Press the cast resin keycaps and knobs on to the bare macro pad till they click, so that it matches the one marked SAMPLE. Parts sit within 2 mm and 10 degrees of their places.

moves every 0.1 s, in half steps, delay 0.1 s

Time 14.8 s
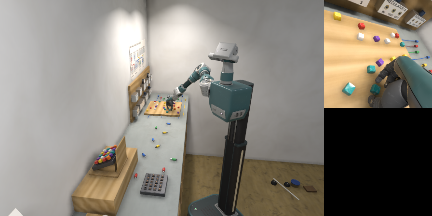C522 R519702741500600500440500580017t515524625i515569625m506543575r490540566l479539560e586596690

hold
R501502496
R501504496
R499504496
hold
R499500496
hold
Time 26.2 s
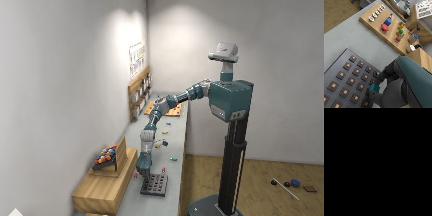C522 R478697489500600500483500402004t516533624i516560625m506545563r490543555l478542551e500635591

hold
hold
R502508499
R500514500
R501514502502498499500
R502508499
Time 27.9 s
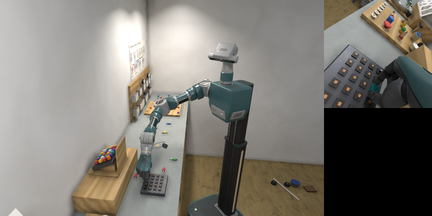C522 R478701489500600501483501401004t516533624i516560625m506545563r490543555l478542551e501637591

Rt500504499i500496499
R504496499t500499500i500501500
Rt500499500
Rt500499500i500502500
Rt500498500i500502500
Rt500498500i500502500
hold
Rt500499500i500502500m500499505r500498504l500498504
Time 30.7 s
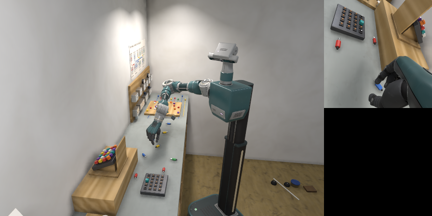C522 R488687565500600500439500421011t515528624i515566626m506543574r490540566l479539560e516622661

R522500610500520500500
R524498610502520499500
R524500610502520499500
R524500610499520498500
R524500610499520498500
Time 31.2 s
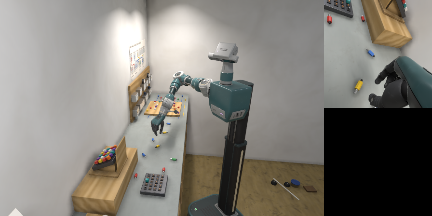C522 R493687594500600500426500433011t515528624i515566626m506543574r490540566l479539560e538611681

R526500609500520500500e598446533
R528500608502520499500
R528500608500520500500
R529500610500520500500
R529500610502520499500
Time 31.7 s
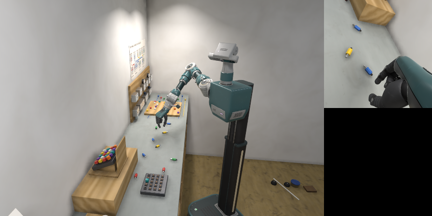C522 R500687623500600500415500448011t515528624i515566626m506543574r490540566l479539560e563596689

R528500608502520499500
R528502607500520500500
R528502608500520500500
R530502608499520498500
R532500607499520498500
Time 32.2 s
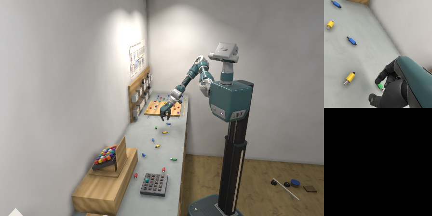C522 R507686653500600500407499464011t515528624i515566626m506543574r490540566l479539560e581581687

R532500607502520499500
R532500607502520499500
R534500607500520500500
R534502607500520500500
R534502607502520499500
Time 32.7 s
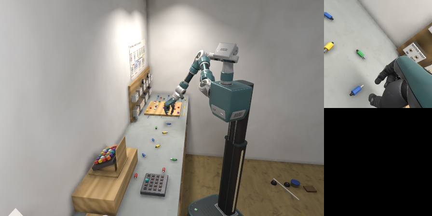C522 R516686681500600499402500482011t515528624i515566626m506543574r490540566l479539560e582570682

R535500604501522498500
R535500604500522500500
R535500604500520500500
R536502606502520499500
R538500606502520499500
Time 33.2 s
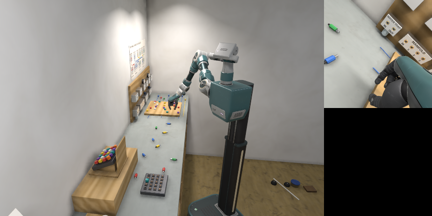C522 R525686710500600499400500500011t515528624i515566626m506543574r490540566l479539560e578568681

R537500604502520499500
R539502603502520499500
R537508604502520499500
R539514603500520500500
R537518598500520500500
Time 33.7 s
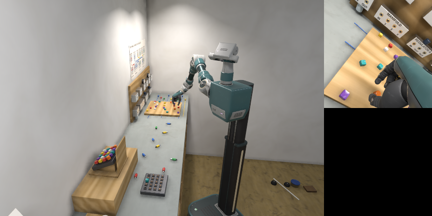C522 R535687738500600500402500518011t515528624i515566626m506543574r490540566l479539560e573576685

R526520572502516499500
R517518545502510499500
R510516530502508499500e510546512
R506516523502506499500e543542511
R506518515502506499500e553540510
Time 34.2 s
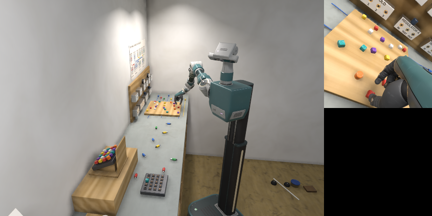C522 R541693754500600499404500529011t515528624i515566626m506543574r490540566l479539560e571590689

R507516509e535536507
R501508502502502499500e514524504
R497500497
hold
hold
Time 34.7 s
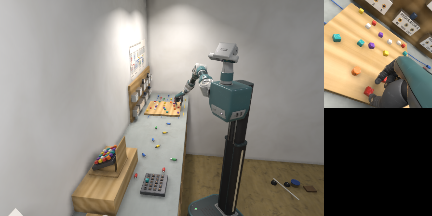C522 R542696756500600500405500531011t515528624i515566626m506543574r490540566l479539560e579595690

R501498496
Rt500499500i500501500
R499510496500504500500t500497500i500503500e502518501
R498522494500510500500e515524502
R498526494e521532502
R500520494e519532503
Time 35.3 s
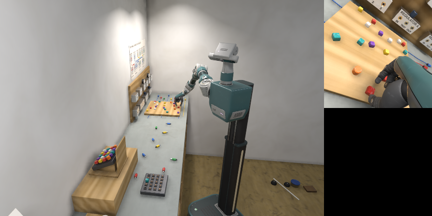C522 R542698756500600500406500534015t515526624i515568626m506543574r490540566l479539560e581596690

R499514496e510526499
R499508496e506522500
Re501518502
hold
hold
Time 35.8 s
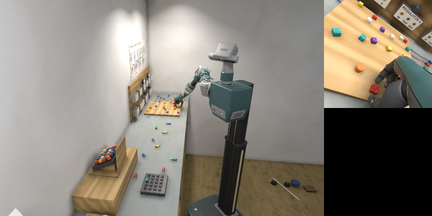C522 R542702756500600500406500535016t515525624i515568626m506543574r490540566l479539560e586601691

R499498496
Rt501502500i500498500
Rt500506500i500495500
Ri500495500
Rt500505500i500494500
Rt500504500i500494500
Rt500504500i500494500
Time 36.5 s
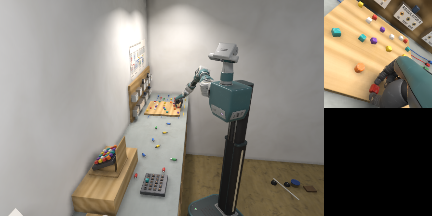C522 R542702756500600500406500535007t515531624i516563626m506543574r490540566l479539560e586601691

Rt500502499i500497499
Rt501508497i502491497m500500498r500501499l500500499
Rt502515495i503486494m501500497r500500497l501500497
Rt502518494i503484494
Ri502484494m500500497r500500497l501501497
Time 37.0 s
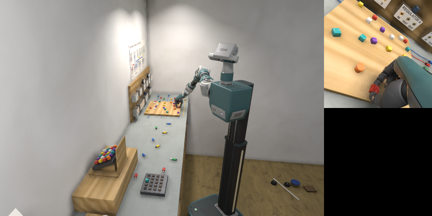C522 R542702756500600500406500535004t515532624i516560625m506543573r490540565l479539559e586601691

R501492496m500500497r500500497l501501497
R501484496m500500497r500500497
R501474496m500500497r500500497l500500498
R501466496
R499472496m500500497r500501497l500500498
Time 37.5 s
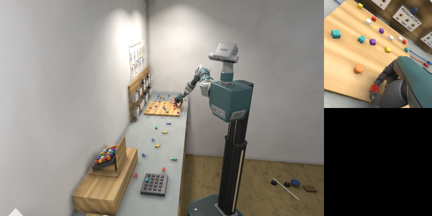C522 R542699756500600500406500535004t515532624i516559625m507544568r490540560l479540554e586599690

hold
Rm500500497l500501498
R499498496
Rm500501498r499501499
R498484486502498499500
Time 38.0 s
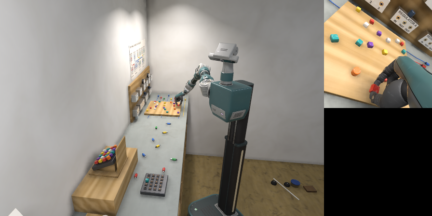C522 R542696756500600500406500535004t515532624i516559625m507544564r491541557l479541552e586596690

R493470473500494500500
R483462445500490500500r500502499l500501499
R473462416500484500500
R465468396500480500500
R461478390500480500500
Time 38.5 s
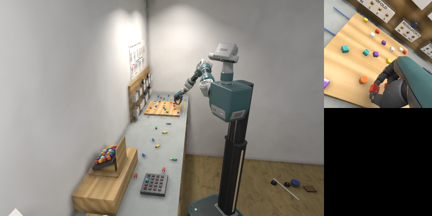C522 R539689746500600500404500528004t515532624i516559625m507545563r490543556l478542551e589585687

R461488388498480501500
R461494388498480501500
R461498388498480501500
R461498388500480500500
R462498386500480500500
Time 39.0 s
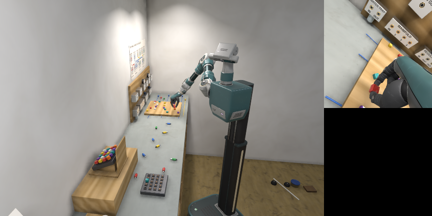C522 R529686718500600500401500511004t515532624i516559625m507545563r490543556l478542550e593575683

R463498388500480500500
R463500388498480501500
R463500388498480501500
R463500388500480500500
R465498387500480500500
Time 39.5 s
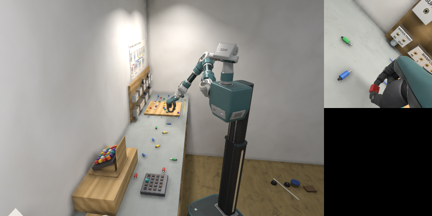C522 R519686689500600500400500493004t515532624i516559625m507545563r490543556l478542550e591573683

R464498385498480501500
R465498387498480501500
R466500387500480500500
R466500387501480502500
R468498386499480502500
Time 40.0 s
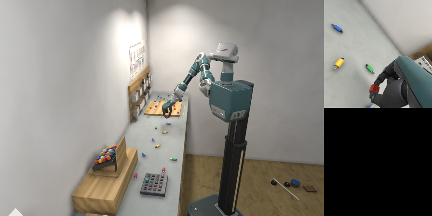C522 R509686660500600500403500475004t515532624i516559625m507545563r490543556l478542550e581575685

R468498386498480501500
R470500386500480500500
R470500386500480500500
R471498388500480500500
R473498387500480500500
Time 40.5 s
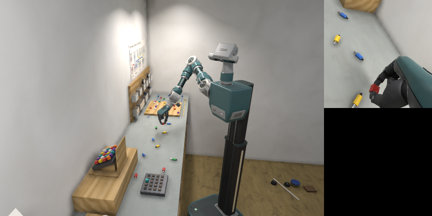C522 R501687631500600500409500458004t515532624i516559625m507545563r490543556l478542550e563582686

R475500387501480502500
R475498387499480502500
R477498386499480502500
R479498386500482500500
R478498384500482500500
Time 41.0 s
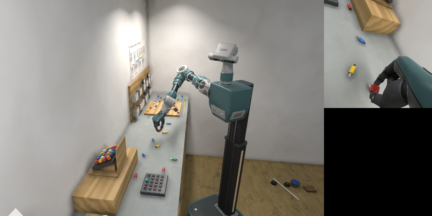C522 R493687601500600500419500442004t515532624i516559625m507545563r490543556l478542550e544603683

R478498384501480502500
R481498385501480502500
R482498384501480502500
R484498384498480501500
R487498385498480501500
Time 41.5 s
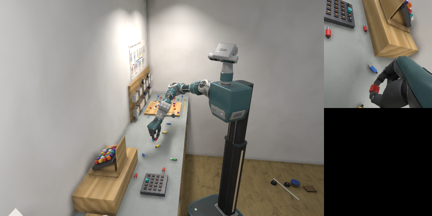C522 R487687571500600501430500429004t515532624i516559625m507545563r490543556l478542550e526632668

R489498385501480502500
R491498384501480502500
R491498384499480502500
R493500386498480501500
R495498385500482500500e464512394
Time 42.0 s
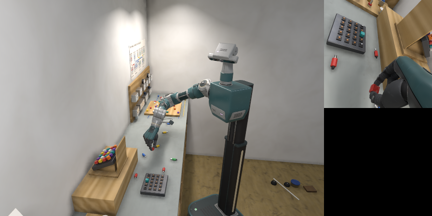C522 R483687541500600500444500417004t515532624i516559625m507545563r490543556l478542550e512647642

R495498383501482502500
R496498383499480502500
R499500384498480501500
R501500385498480501500
R503504385499480502500
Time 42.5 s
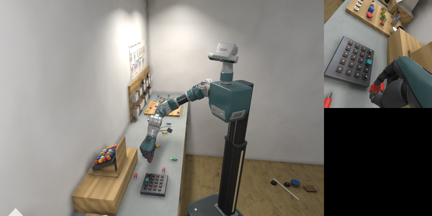C522 R481687511500600500460500408004t515532624i516559625m507545563r490543556l478542550e505649613

R503512385501480502500
R504520387500482500500
R506530403498484501500
R506536426499486502500
R504532455499490502500
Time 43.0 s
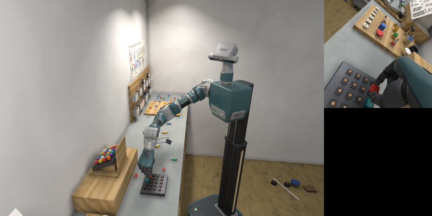C522 R482691481501600501477501403004t515532624i516559625m507545563r490543556l478542550e507647584

R502524479498494501500
R503516495
hold
Rt503517495
R502498499
